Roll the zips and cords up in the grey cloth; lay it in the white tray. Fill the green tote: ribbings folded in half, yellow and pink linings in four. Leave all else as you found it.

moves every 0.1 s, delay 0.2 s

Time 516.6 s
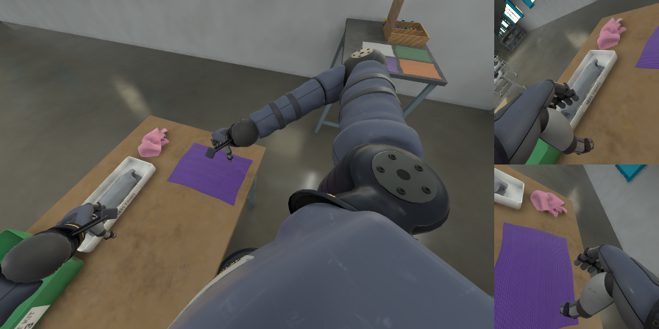C556 R478625351495600507437491577071t514504625i521590626m504590625r487591622l472592608e569550350 L397625284495600507563509423071t515496624i521410625m504410625r487409622l472409609e377578189 E460556

L501500501 B500500415
B500500416
B500500417
L500499499 B500500419
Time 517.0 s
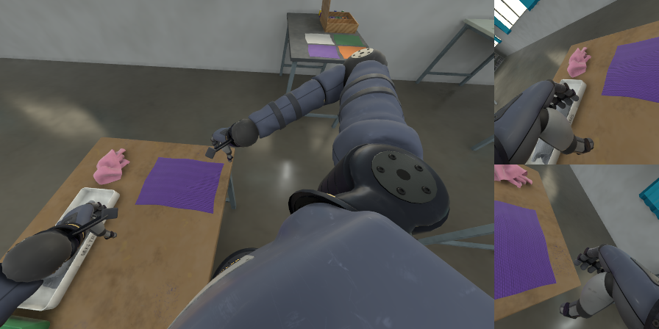C556 R478625351495600507437492577071t514504625i521590626m504590625r487591622l472592608e569550350 L397625284495600507563509423071t515496624i521410625m504410625r487409622l472409609e377578189 E460556

B500500422
B500500426
B500500430
B500500435
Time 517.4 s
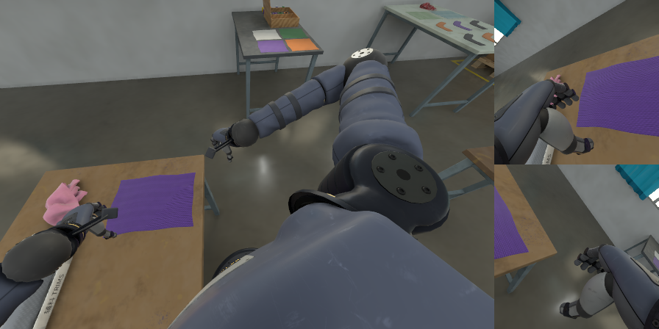C556 R478625351495600507437491577071t514504625i521590626m504590625r487591622l472592608e566550352 L397625284495600507563509423071t515496624i521410625m504410625r487409622l472409609e378578186 E460556

B500500441
L499500499 B500500448
B500500455
R499500499 B500500463
